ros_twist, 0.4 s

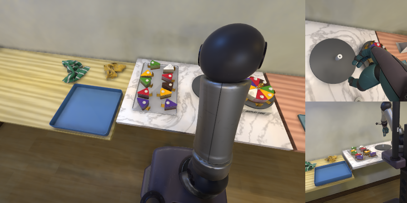R 569 -132 206, -9 8 -99, 74 -66 -12, 33, tips 15 23 124, 24 70 125, 6 71 125, -10 40 66, -21 39 59. Base. Camera 11 164 740, 53 8 -85, 15 -99 0

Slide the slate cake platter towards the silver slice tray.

twist: {linear: {x: 0.097, y: -0.024, z: -0.008}, angular: {x: 0.09, y: 0.05, z: -0.70}}
gripper: {position: 0.034}
thumb: {thumb_x: 0.000, thumb_y: -0.010, thumb_z: 0.002}
index: {index_x: 0.000, index_y: 0.008, index_z: 0.001}
middle: {middle_x: 0.000, middle_y: 0.005, middle_z: 0.004}
ring: {ring_x: 0.000, ring_y: 0.000, ring_z: 0.000}
little: {little_x: 0.000, little_y: 0.000, little_z: 0.000}
cmd_vel: {linear: {x: 0.000, y: 0.000}, angular: {z: 0.000}}
